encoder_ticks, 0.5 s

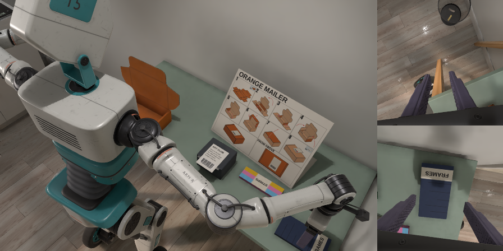R joints 101 112 -93 67 -96 95 -127, 153 -760 103, 0 1 -100, -99 13 0, 105. L joints 122 84 -120 124 94 -90 103, 344 374 118, 0 0 -100, 90 -44 0, 40. Torso joints 335. Base. Camera -375 -634 1062, 56 33 -76, 50 -86 -1
3198,3320,986,2809,955,3129,599,105,3438,2999,679,3455,3113,1029,3222,40,335,0,0,2048

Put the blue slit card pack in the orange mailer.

3195,3301,866,2794,1004,3015,593,105,3438,3000,679,3456,3113,1029,3222,40,335,0,0,2048
